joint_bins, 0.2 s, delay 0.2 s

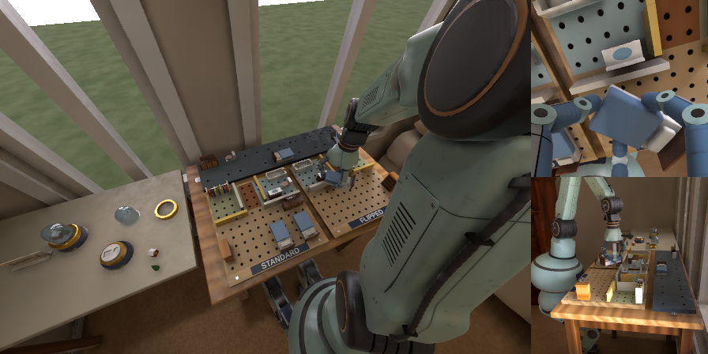R joints 36 3 123 9 45 98, 289 -211 96, 0 0 -100, -76 -65 0, 51, tips 0 -30 146, 30 18 147, -31 18 146. Torso joints 160. Base. Camera 48 177 604, 54 -27 -80, -44 -90 0

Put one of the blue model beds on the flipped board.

131 123 145 132 117 167 65 128 128 128 128 128 128 128 128 128 128 128 128 128
